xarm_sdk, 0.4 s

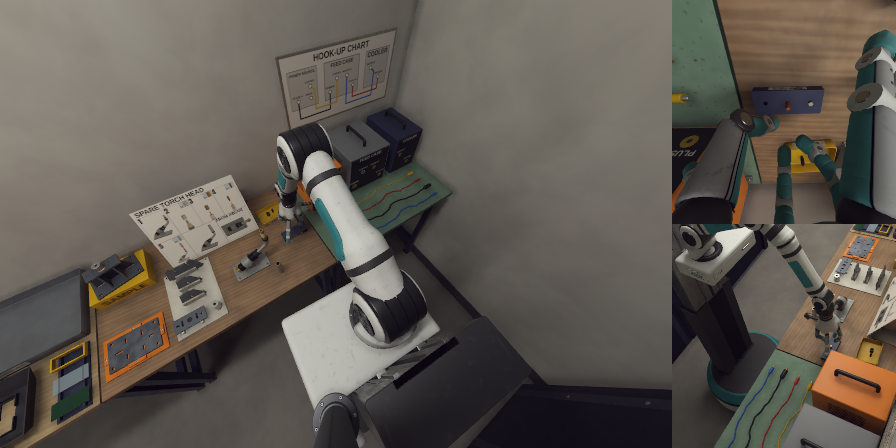R 652 32 113, 13 1 -99, 77 63 11, 30, tips 0 -23 146, 111 -36 130, 14 19 147, -13 19 147, -111 -36 131. Base. Camera 6 153 1006, 49 -27 -83, -48 -88 0
arm.set_servo_cartesian([651.8, 31.9, 113.3, 173.8, 4.3, 128.6])
arm.set_gripper_position(162)
arm.move_thumb(0.0, -22.9, 146.5)
arm.move_index(111.5, -36.3, 130.5)
arm.move_middle(13.9, 18.6, 146.6)
arm.move_ring(-13.2, 18.9, 146.9)
arm.move_little(-110.9, -36.3, 130.9)
base.move(0.0, 0.0, 0.0)

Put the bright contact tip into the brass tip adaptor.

arm.set_servo_cartesian([651.5, 39.4, 64.3, 179.9, 0.2, 138.4])
arm.set_gripper_position(164)
arm.move_index(113.6, -37.0, 128.3)
arm.move_middle(14.1, 18.5, 146.9)
arm.move_ring(-13.1, 18.8, 146.9)
arm.move_little(-113.3, -37.0, 128.6)
base.move(0.2, 0.0, 0.0)
